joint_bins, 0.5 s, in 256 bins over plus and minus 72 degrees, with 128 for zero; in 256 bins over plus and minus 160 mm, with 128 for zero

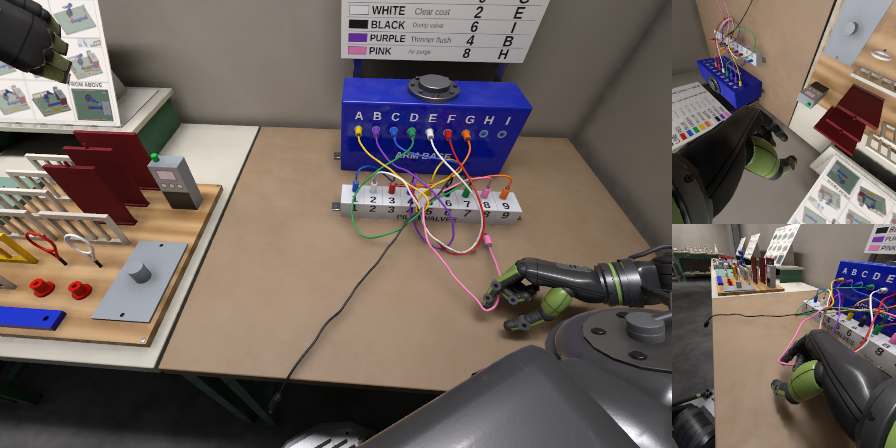R joints 50 127 -105 123 2 44 86, 168 -367 42, 0 60 -80, 94 27 20, 14, tips 15 26 124, 15 68 125, 7 43 74, -10 40 66, -21 39 59. L joints 128 21 -125 56 -37 61 59, 663 137 333, 81 2 -59, 38 75 54, 14, tips 15 -26 124, 15 -68 126, 6 -43 74, -10 -40 66, -21 -39 60. Torso joints 388. Base. Head -26 49. Camera 91 -36 504, 59 -29 -75, -44 -90 0

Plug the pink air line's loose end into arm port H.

120 136 146 128 129 136 140 39 128 128 128 128 128 128 128 128 128 128 128 128 128 128 128 128 128 128 128 128 128 128 37 128 128 128 128 128 128 128 128 128 128 128 128 128 128 128 128 128 128 128 128 128
